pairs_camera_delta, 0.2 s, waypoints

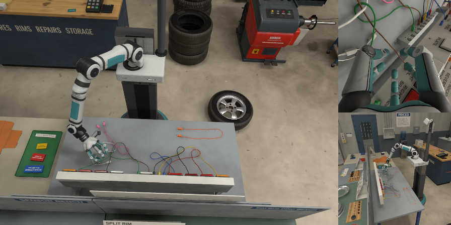R -443 284 1480, 58 76 28, 5 31 -95, 50, tips 0 -33 146, 31 -11 146, 20 26 147, -19 26 147, -32 -10 147. Base. Camera 2393, 4 -54 -84

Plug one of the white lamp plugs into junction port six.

position x=-48 y=+9 z=+16 rotation rx=+0.6 ry=-3.1 rz=-4.2 grip=+1 thumb thumb_x=+0 thumb_y=+0 thumb_z=+0 index index_x=+0 index_y=+0 index_z=+0 middle middle_x=-1 middle_y=-1 middle_z=+0 ring ring_x=+0 ring_y=+0 ring_z=+0 little little_x=+1 little_y=+0 little_z=+0 | base forward=+0 left=+0 turn_left=+0.0
